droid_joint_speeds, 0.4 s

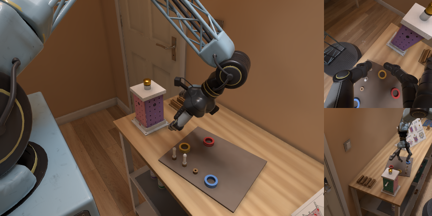R joints -44 62 -53 119 78 82 -94, 537 160 999, -29 51 -81, 83 55 5, 30, tips 0 -28 176, 30 125 157, 0 25 178, -30 124 157. Torso joints 684. Base. Camera 158 -308 1474, 46 68 -57, 81 -58 -3

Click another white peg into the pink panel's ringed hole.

[0.50, 0.36, 0.25, -0.36, -0.18, 0.32, -0.32, 0.80, 0.000, 0.000, 0.000, 0.000, 0.000, 0.000, 0.000, 0.000, 0.000, 0.000, 0.000, 0.000, 0.001, 0.000, 0.000, 0.000]
